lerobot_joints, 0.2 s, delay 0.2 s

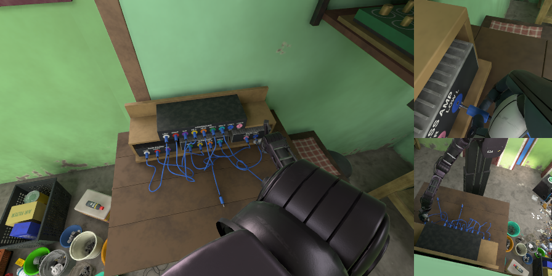R joints -13 30 28 73 20 -50 110, 325 -544 32, 69 9 -72, -42 -77 -49, 3, tips 17 27 90, 16 46 92, 5 38 53, -8 36 47, -18 35 43. Torso joints 893. Base. Head -41 54. Camera 105 -51 744, 45 -38 -81, -65 -76 0
{"j1.pos": -12.9, "j2.pos": 29.8, "j3.pos": 27.8, "j4.pos": 73.3, "j5.pos": 20.5, "j6.pos": -50.2, "j7.pos": 110.3, "grip.pos": 3, "thumb_x.pos": 16.6, "thumb_y.pos": 26.5, "thumb_z.pos": 90.3, "index_x.pos": 15.5, "index_y.pos": 45.9, "index_z.pos": 92.0, "middle_x.pos": 5.4, "middle_y.pos": 37.8, "middle_z.pos": 53.2, "ring_x.pos": -8.2, "ring_y.pos": 35.6, "ring_z.pos": 47.1, "little_x.pos": -18.0, "little_y.pos": 34.7, "little_z.pos": 43.2, "t1.pos": 892.5, "forward.pos": 0.0, "left.pos": 0.0, "turn_left.pos": 0.0, "pan.pos": -40.7, "tilt.pos": 53.9}

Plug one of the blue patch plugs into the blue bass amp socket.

{"j1.pos": -12.4, "j2.pos": 30.2, "j3.pos": 27.8, "j4.pos": 73.3, "j5.pos": 20.6, "j6.pos": -50.9, "j7.pos": 110.2, "grip.pos": 0, "thumb_x.pos": 17.2, "thumb_y.pos": 34.6, "thumb_z.pos": 87.3, "index_x.pos": 16.5, "index_y.pos": 39.0, "index_z.pos": 89.0, "middle_x.pos": 5.4, "middle_y.pos": 37.8, "middle_z.pos": 53.1, "ring_x.pos": -8.2, "ring_y.pos": 35.7, "ring_z.pos": 46.8, "little_x.pos": -17.7, "little_y.pos": 34.7, "little_z.pos": 43.3, "t1.pos": 892.5, "forward.pos": 0.0, "left.pos": 0.0, "turn_left.pos": 0.0, "pan.pos": -40.7, "tilt.pos": 53.8}
